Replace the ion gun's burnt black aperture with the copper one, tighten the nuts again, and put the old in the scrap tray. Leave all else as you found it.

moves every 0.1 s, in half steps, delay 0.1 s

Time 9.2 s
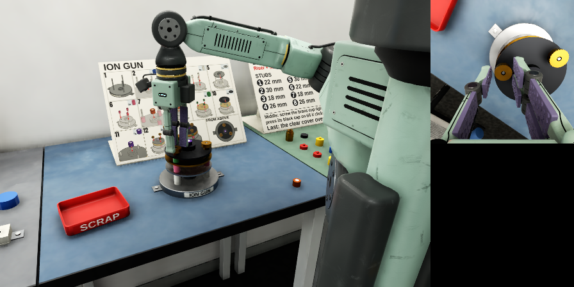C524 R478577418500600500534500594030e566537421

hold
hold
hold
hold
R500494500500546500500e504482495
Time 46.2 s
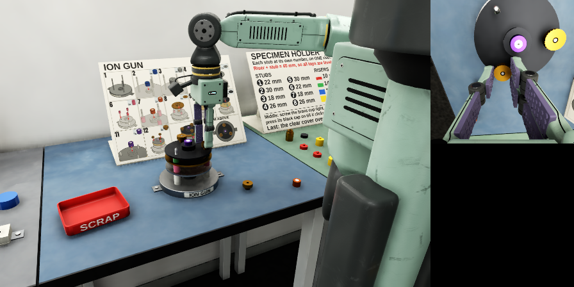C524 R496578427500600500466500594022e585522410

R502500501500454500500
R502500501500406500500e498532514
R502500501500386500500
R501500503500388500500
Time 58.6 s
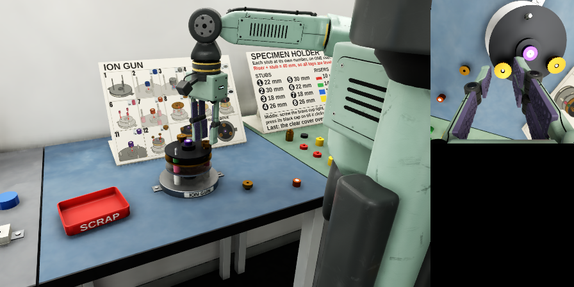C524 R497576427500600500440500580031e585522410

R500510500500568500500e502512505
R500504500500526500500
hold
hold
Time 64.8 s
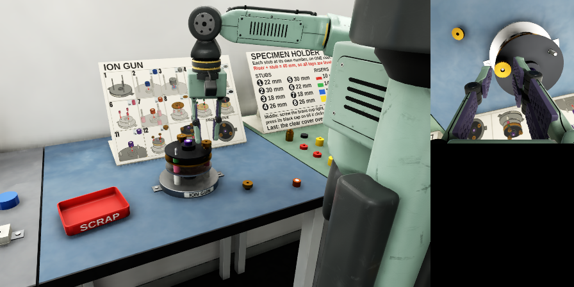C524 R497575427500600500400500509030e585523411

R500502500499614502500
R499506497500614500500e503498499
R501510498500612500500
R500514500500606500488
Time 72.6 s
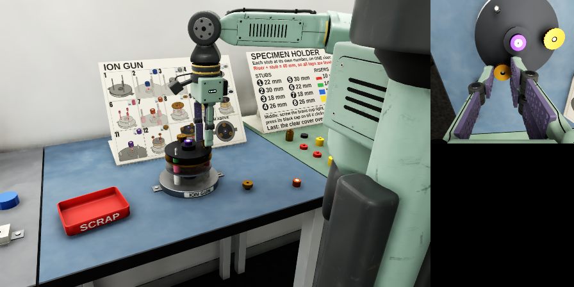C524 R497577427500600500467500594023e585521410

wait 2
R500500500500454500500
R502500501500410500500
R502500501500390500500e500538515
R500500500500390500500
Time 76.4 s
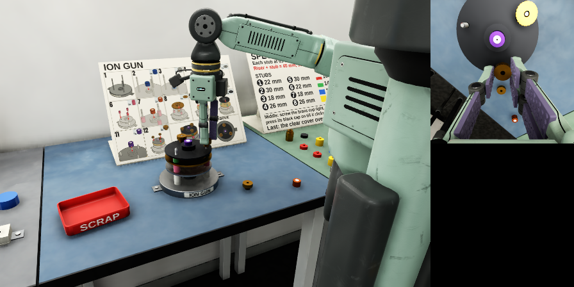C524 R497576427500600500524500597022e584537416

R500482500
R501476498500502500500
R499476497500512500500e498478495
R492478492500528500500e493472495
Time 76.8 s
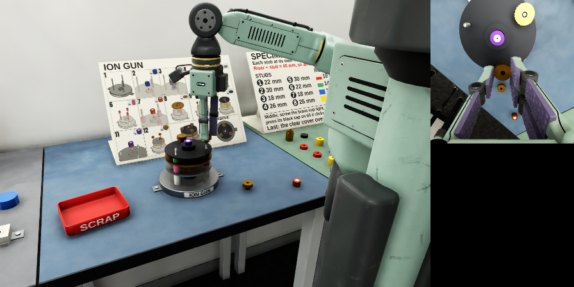C524 R497572427500600500526500597022e583534416

R479482474500556500500e484464496
R462490451500578500500e474456495
R447496434500596500500e462444493
R440498427500604500500e454438491
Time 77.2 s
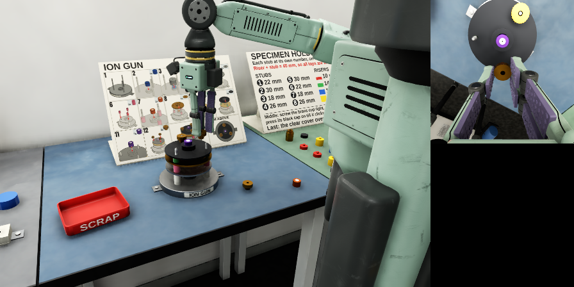C524 R491569420500600500565500576023e578524414

R439498424499606502500e449436487
R442500426499604502500e448450489
R446506432499604502500e444494509
R451514440497602501500e440528524
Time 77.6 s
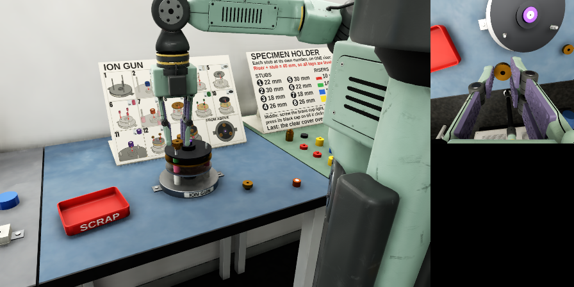C524 R478569404500600501599499510022e566515413

R457530447497606501500e441550531
R466546457500608500500e452550527
R477564473500610500500e469536517
R487578486500610500500e485526511
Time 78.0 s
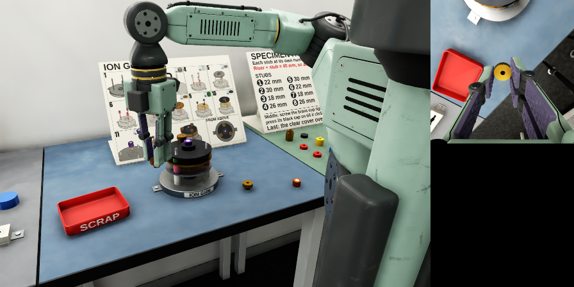C524 R470577394500600500578500437023e556524419

R496586494499606502500e495538513
R499588497499602502500e499538513
R500576500500586500500
R500554500500562500500
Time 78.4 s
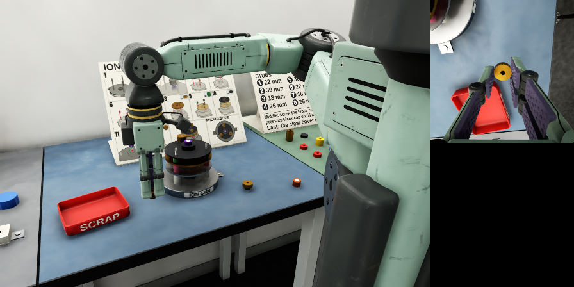C524 R469595392500600499513499401022e554531421

R500530500502534501500
R502518501
R502510501500502500500
R500506500
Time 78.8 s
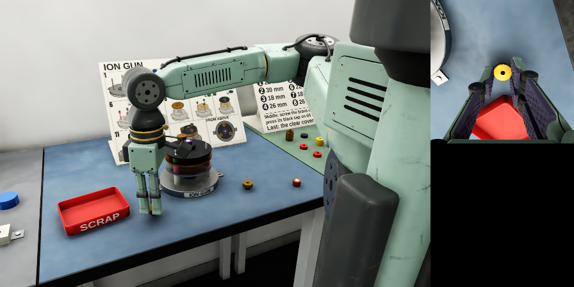C524 R469601392500600500492500400022e554532421

R500504500
hold
hold
R500502500500500500510
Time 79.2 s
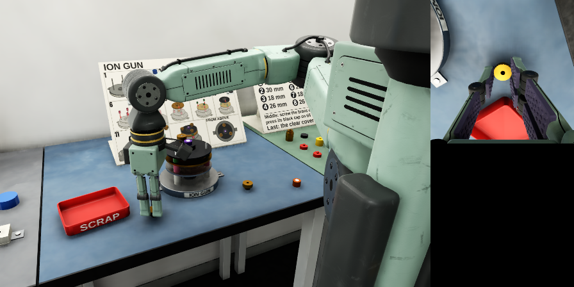C524 R469602392500600500492500400022e554532421

R500502500500500500507
hold
hold
R500498500
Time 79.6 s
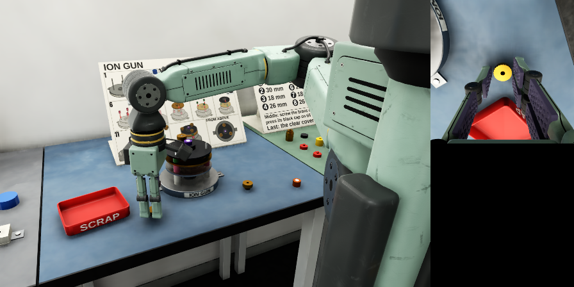C524 R469602392500600500492500400030e554532421

R500496500
R500492500
R500488500
R500484500500504500503
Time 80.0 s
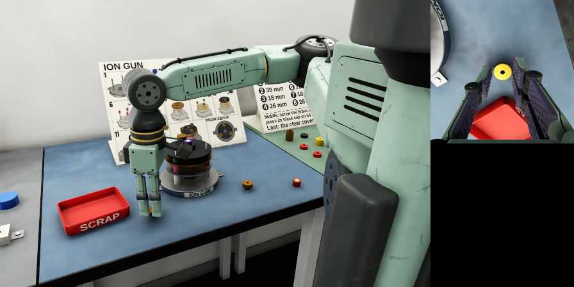C524 R469601392500600500492500400030e554532421

R500480500500512500500e501482494
R500472500500526500500e501474492
R500454500500548500500e506472492
R500434500500568500500e504484495
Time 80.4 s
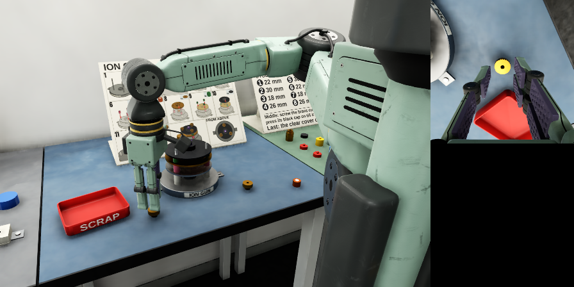C524 R469594392500600500472500404033e555527420

R500420504498588499500e503496499
R503420514498598499500e507484494
R508430527500602500500e513478490
R511444541501602498500e518484493
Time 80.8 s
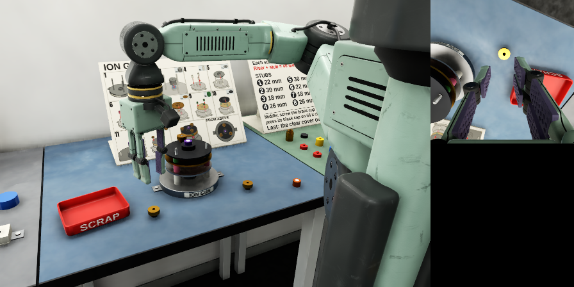C524 R470578395499600500418500443033e557524418

R514462558498602499500
R518478575500602500500e531490494
R522490587500602500500e531506498
R525496595500604500500
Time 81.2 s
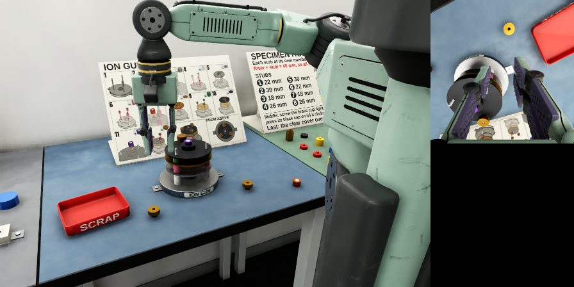C524 R473572410499600500401500515033e563523417

R526502598501602498500
R525500595501602498500
R525500591502598501500e515506500
R521504578502586501500e509514504
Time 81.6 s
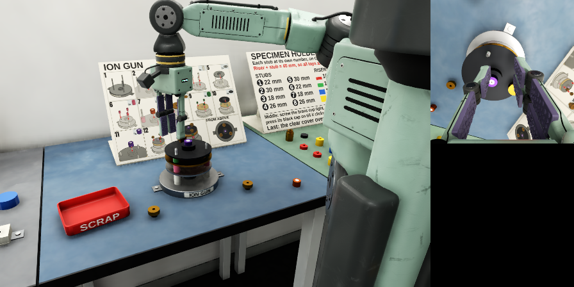C524 R479572430500600499437500578033e567522416

R514516554500572500500e506508502
R506522526501550498500
R502524510503526499500
R499520502
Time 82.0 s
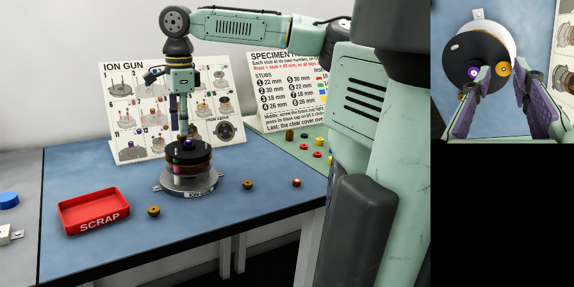C524 R481576438500600500471501596033e568524417

R500514500
R500508500500498500479
R500504500
hold
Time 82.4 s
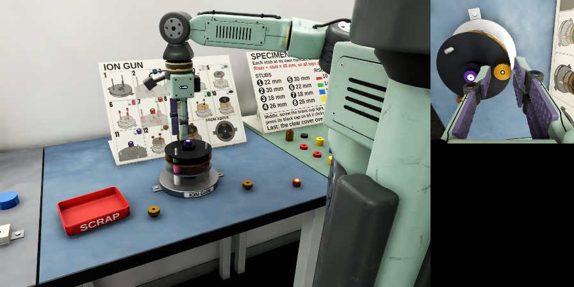C524 R481578438500600500471500596028e568525417

hold
hold
hold
hold
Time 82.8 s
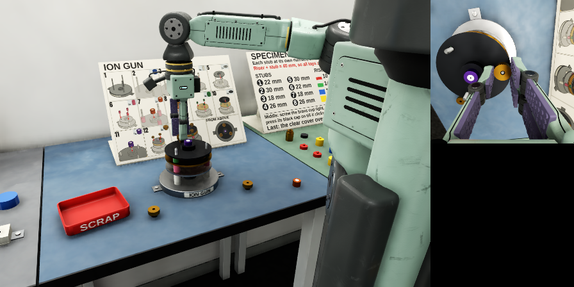C524 R481578438500600500471500596023e568525417

hold
hold
hold
R500500500500456500500
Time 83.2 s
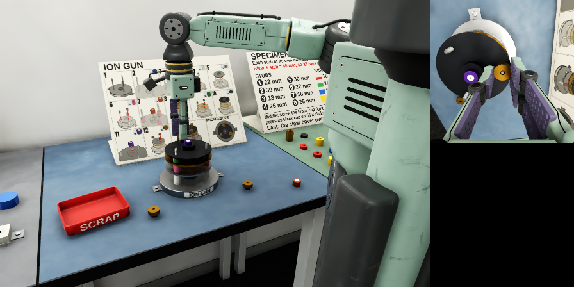C524 R481578438500600500471500596022e568525417

R500500500500408500500e501524509
R500500500499386502500
R500500500499388502500e501528509
R500500500500388500500
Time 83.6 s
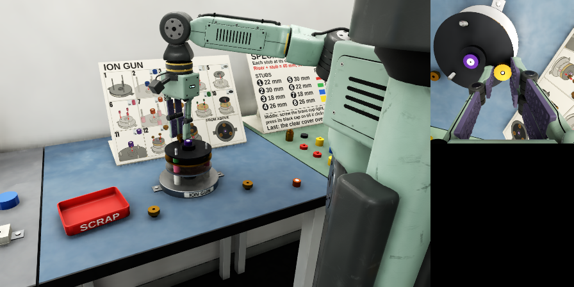C524 R481578438500600500415500552022e568530419

R500500500500384500500e497524507
R500500500500384500500
R500500500500388500505e498520506
R500500500500388500500e501494498
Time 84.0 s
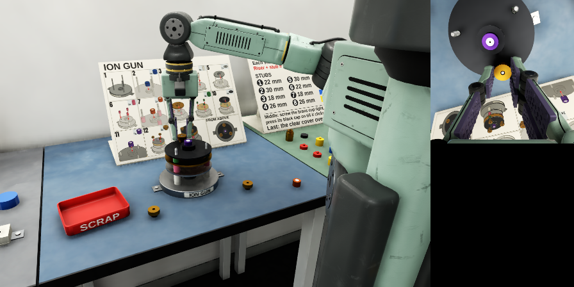C524 R481578438500600500404500471022e567535421

R500500500500386500500e502488496
R500500500500384500500
R498500499500386500500e498514504
R498500499500384500500e501492498
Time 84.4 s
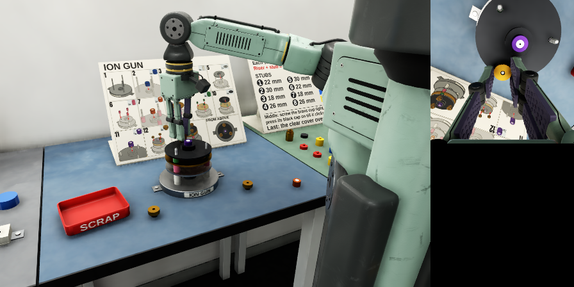C524 R481578438500600500457500410022e567536421

R498500499500386500500e501492498
R500500500500386500500
R498500499500388500500e498494499
R498500499500388500500e502486496
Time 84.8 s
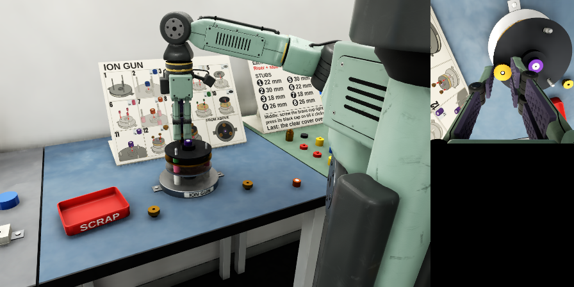C524 R481578438500600500538500408022e567535420

R498500499500386500500
R498500499500386500500e497512503
R498500499500386500500e499490497
R498500499500386500500e501492498
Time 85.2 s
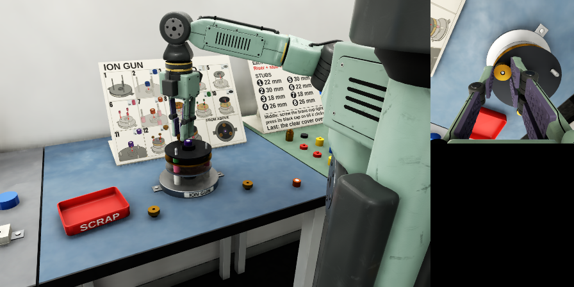C524 R480578438500600500594500465022e567535420

R500500500500384500500
R500498500500386500500e503498499
R500498500500386500500e502488496
R500498500500386500500e500500500
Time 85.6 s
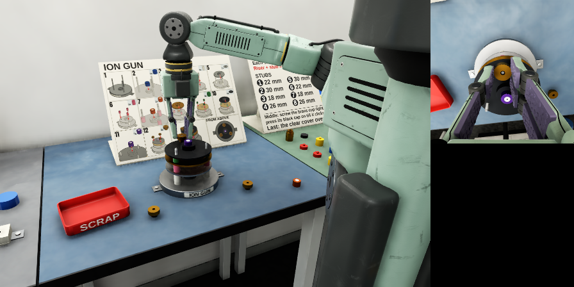C524 R480578438500600500588500547022e567534420

R500498500500392500510
R500498500500430500507
R500500500500472500500
hold
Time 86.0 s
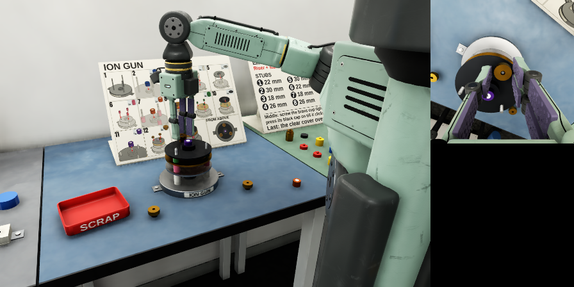C524 R480578438500600500554500584030e567537421

hold
hold
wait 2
R500492500500546500500e504482495
R500486500500592500500e504466491
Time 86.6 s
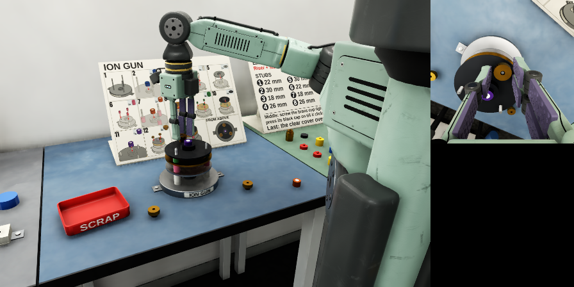C524 R480577438500600500564500577030e567536421

R500486500500612500500e504468491
R498492499500614500500e504472491
R500496500500614500500e504472491
R499498502500616500500
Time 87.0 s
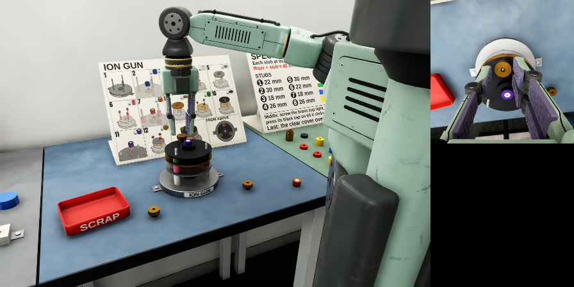C524 R480575438500600500600500506030e567529419

R500500500500616500500e504472491
R500500500500614500500
R502498501500614500500e503470488
R502500501500616500500e502492496
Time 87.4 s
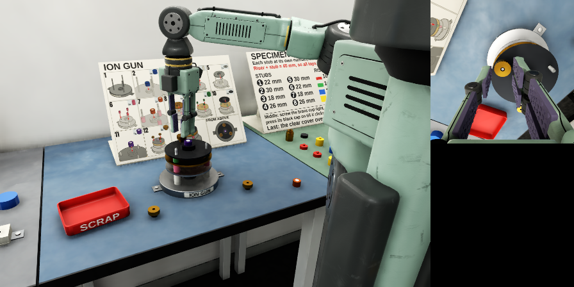C524 R480575438500600500571500429030e568524417

R502500501500612500500
R500502500500614500500e499504502
R500500500500612500500e502504501
R500500500500614500500
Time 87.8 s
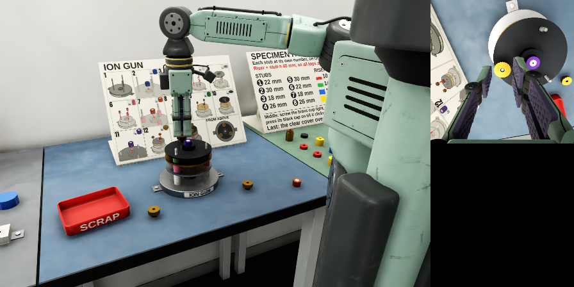C524 R481575438500600500496500400030e568524417

R502500501500616500500e500500500
R500500500500616500500
R500500500500612500500e499504502
R500500500500612500500
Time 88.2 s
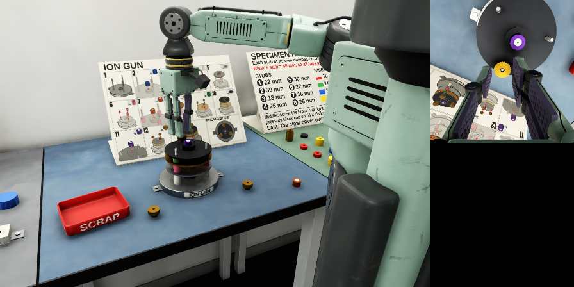C524 R481575438500600500423500437030e568524417

R501500498500612500500
R501500498500616500500e502504501
R501498498500616500500
R500502500499612502500e501508503
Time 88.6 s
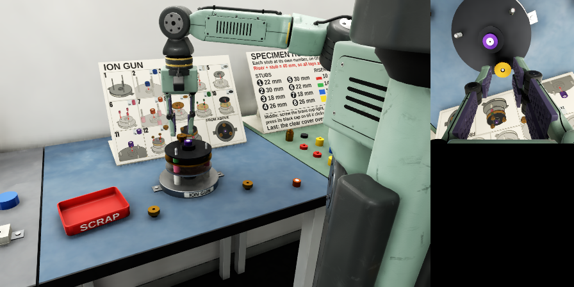C524 R481575438500600500401500514030e568523417

R500502500500614500500e501506503
R500506500500614500500
R498510499500614500500e500500500
R498514499500606500488e499506502
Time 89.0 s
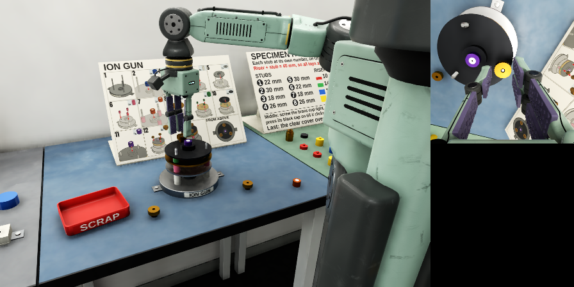C524 R481576438500600500445500583030e568524417

R500510500500566500500
R500504500500526500500
hold
hold
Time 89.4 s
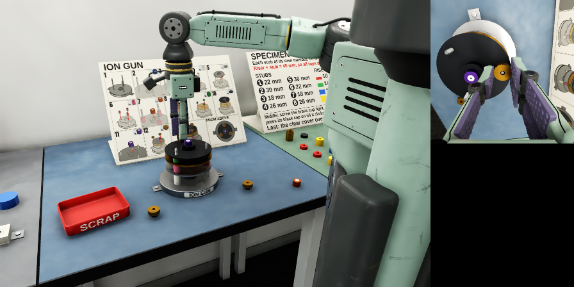C524 R481578438500600500473500596023e568524417

R500500500500452500500
R500500500500406500500
R500500500499386502500e500530511
R500500500499386502500
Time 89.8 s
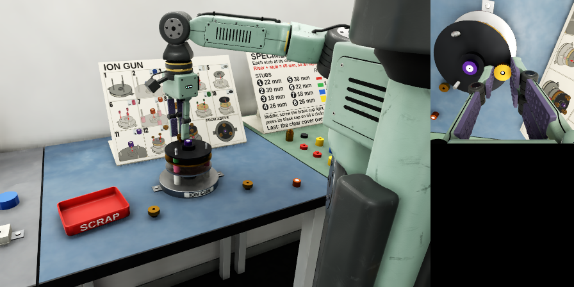C524 R481578438500600500427500568022e568529418

R500500500500388500500e497522507
R500500500500386500500
R500500500500388500500
R499500502500386500500e495522507
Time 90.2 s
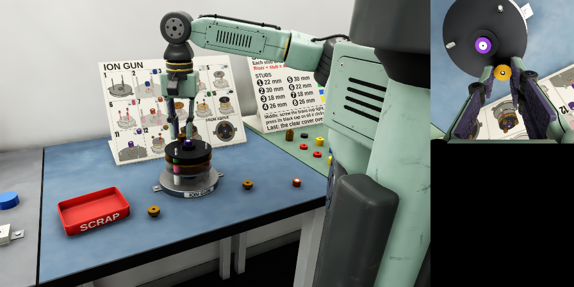C524 R481578438500600500400500492022e568534420

R499500502500386500500e501492498
R497500501500384500500e499488497
R498500499500384500500
R498498499500388500500e497512503
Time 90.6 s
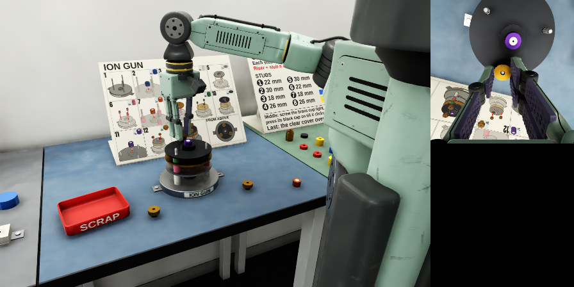C524 R481578438500600500439500421022e567535420

R498498499500386500500e499490497
R498498499500388500500e501492498
R498498499500384500500
R498498499500384500500e503498499
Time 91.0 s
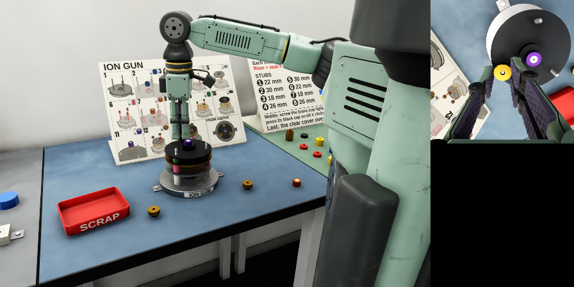C524 R481578438500600500518500402022e567536421

R498498499499386502500e502488496
R498498499500386500500
R498498499500388500500e500500500
R498498499499386502500e503488497
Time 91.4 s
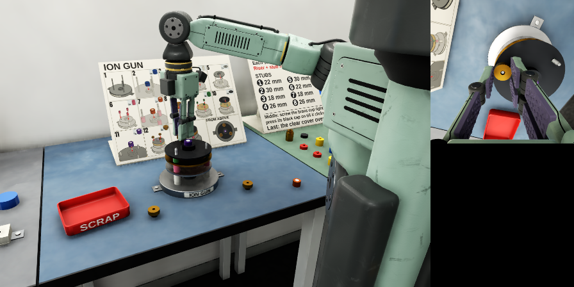C524 R480578438500600500585500447022e567535420

R498498499499384502500
R498498499502388501500e498514504
R498498499502384501500e503492497
R500498500500388500500e502488496
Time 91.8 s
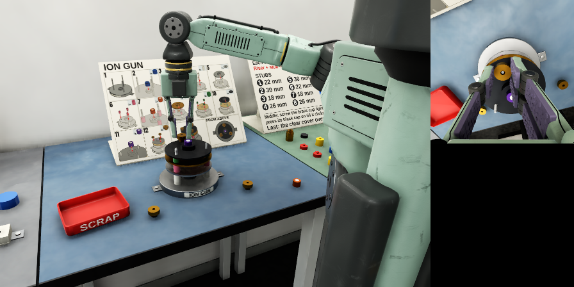C524 R480578438500600500596500528022e567534420

R500498500500386500500e502506501
R500498500500394500510
R500498500499434502508
R498500499499474502500
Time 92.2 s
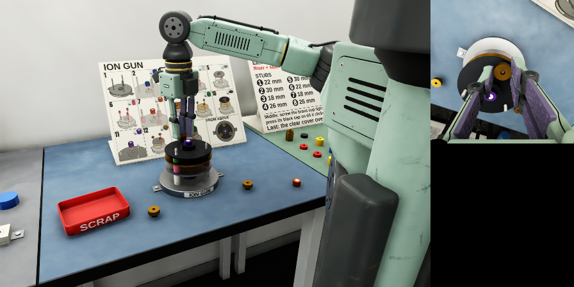C524 R480577438500600500556500583029e567537421

hold
hold
hold
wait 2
R502492501500546500500e502478494
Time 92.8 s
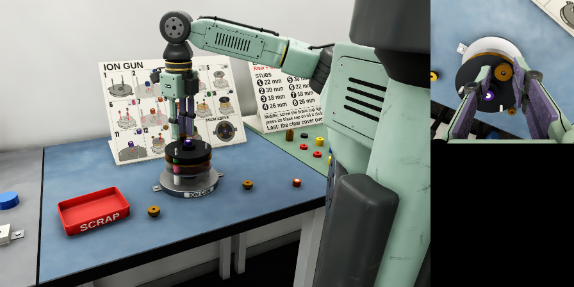C524 R480577438500600500554501584031e567538421

R502486501501592498500e501466492
R502486501501614498500e501468492
R497492501500612500500e501472492
R499496502500616500500e504470491
